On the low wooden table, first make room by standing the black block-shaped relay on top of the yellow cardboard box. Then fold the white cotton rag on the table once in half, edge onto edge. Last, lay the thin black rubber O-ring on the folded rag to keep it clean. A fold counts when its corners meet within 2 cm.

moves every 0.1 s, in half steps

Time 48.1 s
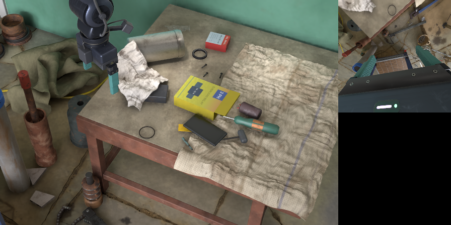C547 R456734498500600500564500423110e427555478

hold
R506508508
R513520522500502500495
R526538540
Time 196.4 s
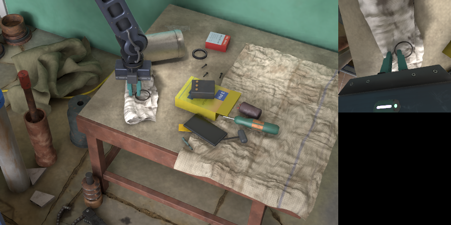C547 R473805555500600500600500495015e427632532

hold
R500500500500500500493
hold
hold
hold
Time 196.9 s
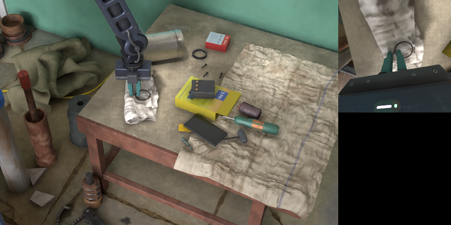C547 R473805555500600500600500495006e427632532

hold
hold
R500498500500500500493
hold
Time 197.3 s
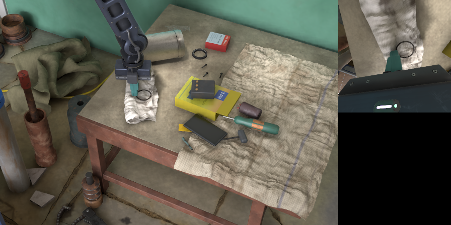C547 R473805555500600500600500495000e427632532

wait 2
R500500500
hold
R500496500
R500488500
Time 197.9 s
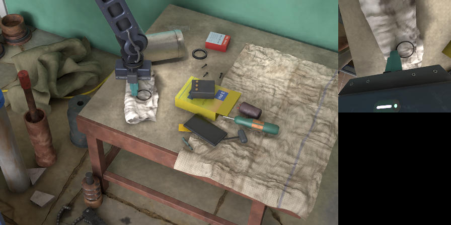C547 R473805555500600500600500495000e427632532

R502476499
R503464498
R505458494
R509458489
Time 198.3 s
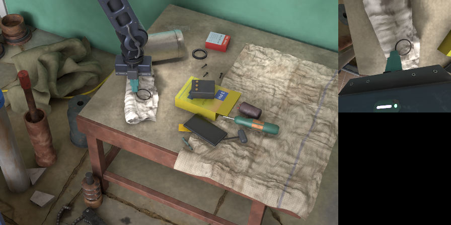C547 R473800555500600500600500495000e427627531

R509466489
hold
hold
R500500500
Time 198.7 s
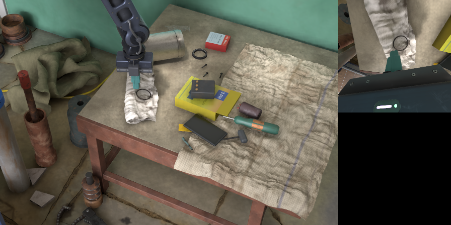C547 R474795553500600500600500495000e427623530

hold
hold
R498512504500500500516
R497526507e496526508
R497536510e497536510
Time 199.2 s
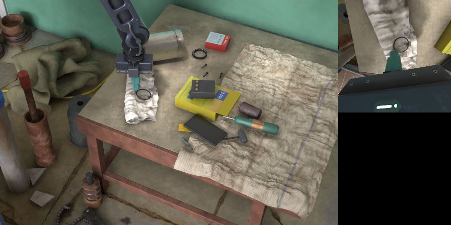C547 R474798554500600500600500495000e427625530

R497538510500500500513e499538508
R497538507e503538505
R500538503e504536502
R501532502500500500496e504532502
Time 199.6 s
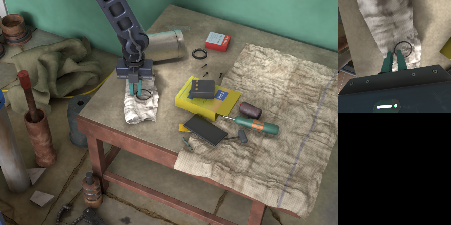C547 R474805555500600499600500495012e427632531

R503526500e503524500
Re503514500
hold
R500500500
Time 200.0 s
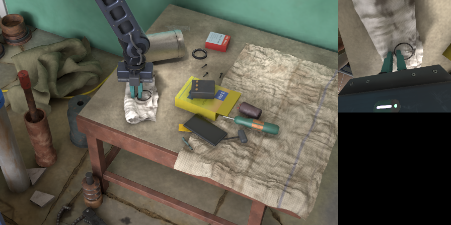C547 R474808555499600499600500495012e428635532

R500500500502500499496
hold
hold
hold
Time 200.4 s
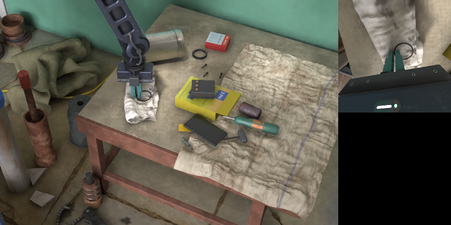C547 R474808555500600500600500495006e428635531

R500500500500500500495
hold
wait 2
R500498500
R500490500
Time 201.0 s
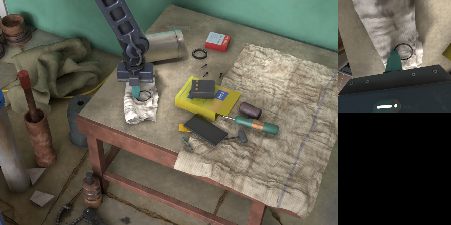C547 R474808555500600500600500495000e428635531

R500480500
R500464497
R502452496
R507446493
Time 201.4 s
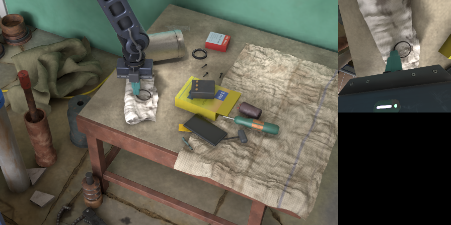C547 R474802555500600500600500495000e428629531

R510452490
R509470489
hold
hold
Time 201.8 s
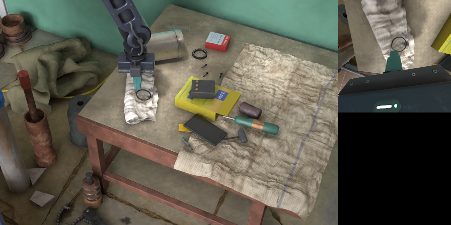C547 R476796553500600500600500495000e428624529

hold
R497512502500500500516e494514509
R492526503
R490536502
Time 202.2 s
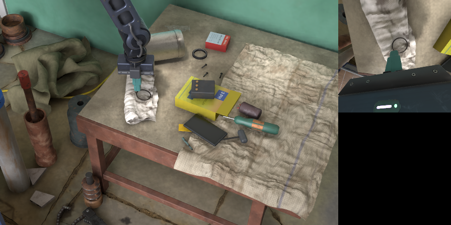C547 R475799554500600500600500495003e428626530

R490538502500500500513
R494538502
R497538502
R500532500
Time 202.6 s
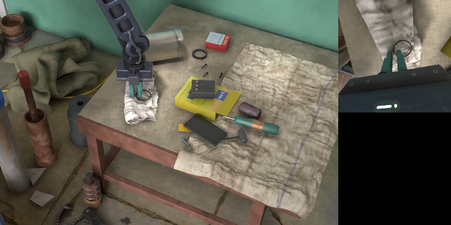C547 R474806554500600500600500495013e428632531

R500524500
R499514498
hold
hold
